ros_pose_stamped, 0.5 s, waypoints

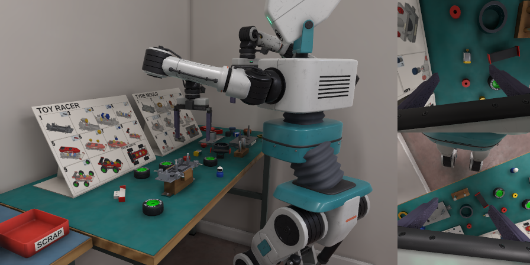R 302 41 252, 0 0 -100, 0 100 0, 128. L 421 229 91, 0 0 -100, -80 -60 0, 128. Base. Camera -618 887 392, 81 -54 -22, -55 -83 1
right_pose: {position: {x: 0.3017, y: 0.0412, z: 0.2524}, orientation: {x: 0.000, y: 1.000, z: 0.000, w: 0.000}}
right_gripper: {position: 0.1280}
left_pose: {position: {x: 0.4210, y: 0.2295, z: 0.0915}, orientation: {x: -0.895, y: 0.446, z: 0.001, w: 0.002}}
left_gripper: {position: 0.1280}
base: {forward: 0.0000, left: 0.0000, turn_left: 0.000}

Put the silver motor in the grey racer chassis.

right_pose: {position: {x: 0.3018, y: 0.0411, z: 0.2524}, orientation: {x: 0.000, y: 1.000, z: 0.000, w: 0.000}}
left_pose: {position: {x: 0.4216, y: 0.2034, z: 0.0658}, orientation: {x: -0.894, y: 0.448, z: 0.002, w: 0.001}}
left_gripper: {position: 0.0413}
base: {forward: -0.0002, left: 0.0000, turn_left: 0.000}
